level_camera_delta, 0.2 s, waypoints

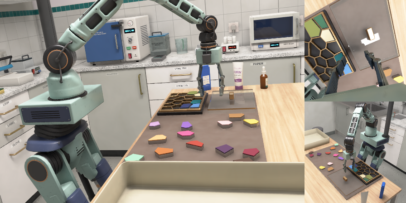R 211 362 1331, 0 100 0, 92 0 -38, 70. Base. Camera 447, -3 27 96, 99 12 0

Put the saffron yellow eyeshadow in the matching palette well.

R521500440500508500500
